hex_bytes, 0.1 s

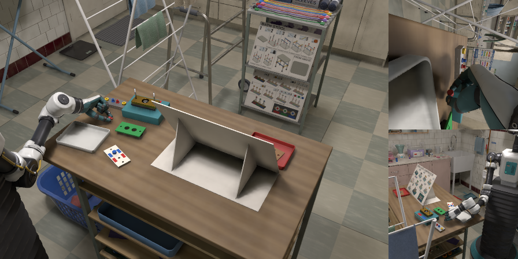R -357 974 1215, 76 65 -7, 9 0 100, 3, tips 15 34 124, 16 61 125, 6 45 65, -10 41 58, -22 41 52. Base. Camera 993, 0 65 76, 100 1 0

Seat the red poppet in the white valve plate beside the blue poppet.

7C27F57D67EE881814FFF800800800800800800800800800800800800800800800800800800
